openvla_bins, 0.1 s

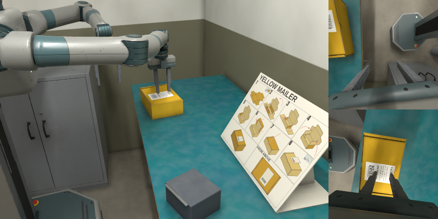R -5 -98 1369, 6 90 44, 95 -18 24, 46. L -291 -148 1456, 2 90 43, -93 17 -32, 100. Base. Camera 612, -5 -90 -44

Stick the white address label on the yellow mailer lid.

128 129 129 128 128 128 92 128 128 128 128 128 128 199 128 128 128
